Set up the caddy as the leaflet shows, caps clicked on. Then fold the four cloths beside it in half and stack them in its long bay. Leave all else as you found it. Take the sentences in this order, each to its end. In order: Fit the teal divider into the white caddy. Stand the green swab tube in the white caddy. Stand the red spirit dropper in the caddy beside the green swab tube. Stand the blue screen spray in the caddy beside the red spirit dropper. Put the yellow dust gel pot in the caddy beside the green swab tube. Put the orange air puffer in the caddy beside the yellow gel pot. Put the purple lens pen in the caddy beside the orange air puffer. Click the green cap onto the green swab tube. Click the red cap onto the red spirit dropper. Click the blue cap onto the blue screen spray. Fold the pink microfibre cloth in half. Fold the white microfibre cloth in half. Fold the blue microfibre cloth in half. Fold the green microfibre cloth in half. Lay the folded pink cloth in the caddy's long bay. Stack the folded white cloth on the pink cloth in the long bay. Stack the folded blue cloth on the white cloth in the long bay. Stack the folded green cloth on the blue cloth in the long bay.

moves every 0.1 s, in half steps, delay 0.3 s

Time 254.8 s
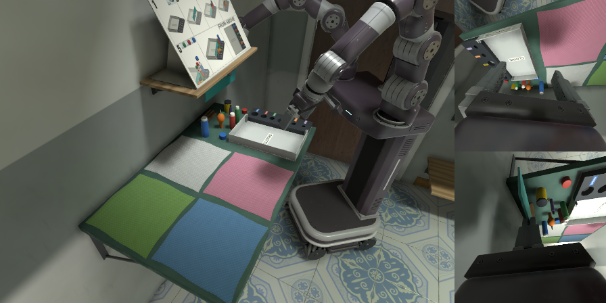C540 R500642559469586460586506449003e575560563 L551631436478593530420500440094e617539441

R555482481497520497500
R554484479497520497500
R555484477497518497500
R555486477498518495500
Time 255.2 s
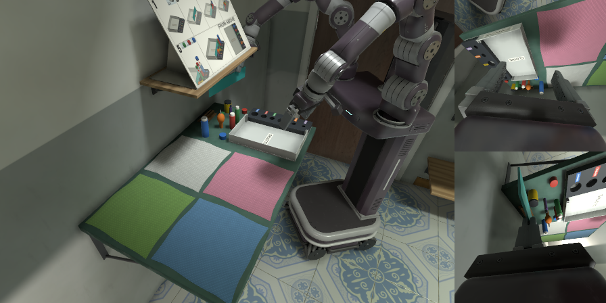C540 R510638557465586463577505437003e585551561 L551631436478593530420500440094e617539441

R553486476498518495500
R550486473497520497500
R547486470497520497500
R544486464499520497500
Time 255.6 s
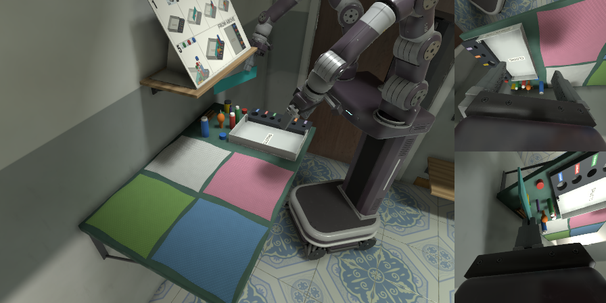C540 R522635552462586467567502426003e596544556 L551631436478593530420500440094e617539441

R540486463498522499500
R537486460498522499500
R533488454498522499500e539480480 Le500502500
R532488452498522499500e533478484
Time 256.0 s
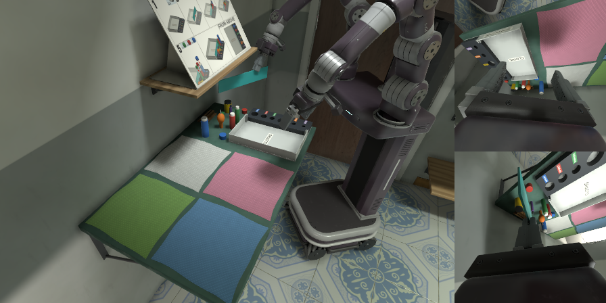C540 R532632545457587474553500415003e610539549 L551631436478593530420500440094e617539441

R530488451498524499500
R529490453501524498500
R529490453501522498500
R529490453498522499500
